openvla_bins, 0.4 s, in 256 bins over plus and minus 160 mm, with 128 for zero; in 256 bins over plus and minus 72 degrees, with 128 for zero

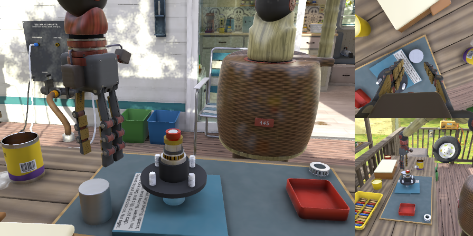R -151 58 546, 0 94 33, -84 -17 51, 61. Camera 400, -1 -94 -34

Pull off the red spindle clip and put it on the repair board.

182 80 125 128 128 128 84
